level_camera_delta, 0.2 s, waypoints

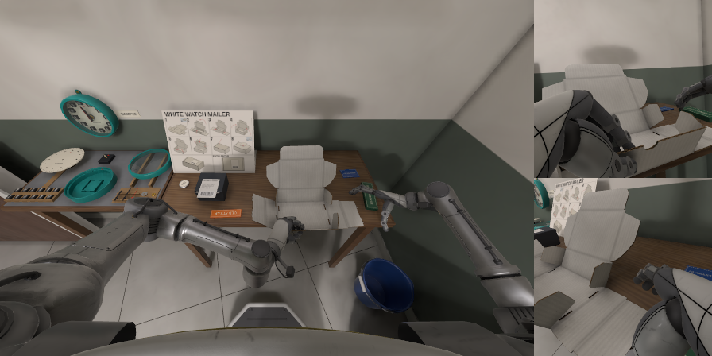R 391 633 369, -58 77 -27, -42 0 91, 104, tips 6 -39 115, 25 143 112, 6 143 112, -12 143 108. L 121 633 293, 64 70 32, -7 48 -88, 2, tips 17 -41 134, 25 -59 136, 6 -58 135, -11 -56 131. Base. Head 0 49. Camera 1479, 0 75 66, 100 0 0

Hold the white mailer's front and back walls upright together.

R500500500t500500500i500500500m500500501r500500501 L500500500500500500503t499502499i500496500m500496500r500496500 B500500500
